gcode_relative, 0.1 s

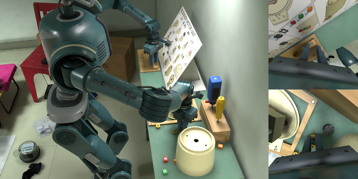R 430 -199 819, 1 -1 -100, 65 -76 1, 13. L 373 268 852, 0 1 -100, -72 -69 0, 25. Base. Camera 217 -1039 1734, 2 78 -63, 99 -8 -7

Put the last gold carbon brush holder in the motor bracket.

T1 G91 G1 X0.8 Y1.4 Z5.9 A0.0 B0.0 C-0.5 S0.5
